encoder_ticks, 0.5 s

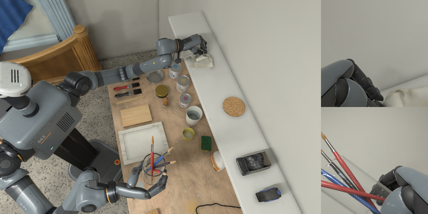R joints 57 28 -21 111 39 -52 112, 621 46 1555, 15 99 0, 99 -15 1, 40, tips 17 16 123, 26 73 124, 6 71 124, -15 72 120. L joints 12 53 32 104 6 -70 45, 512 687 1412, 53 41 -74, -34 -70 -63, 0, tips 16 -37 124, 24 -49 125, 6 -48 125, -13 -48 121. Torso joints 833. Camera 692 -64 2240, -22 39 -89, 86 51 1
2693,2368,1809,3315,2487,1460,3322,40,17,16,123,26,73,124,6,71,124,-15,72,120,2190,2647,2410,3232,2116,1249,2563,0,16,-37,124,24,-49,125,6,-48,125,-13,-48,121,833

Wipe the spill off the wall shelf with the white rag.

2696,2368,1808,3314,2485,1457,3323,25,21,43,118,26,56,120,6,61,120,-16,67,119,2132,2655,2535,3196,2208,1296,2461,0,21,-67,110,22,-30,116,6,-39,120,-13,-48,121,833
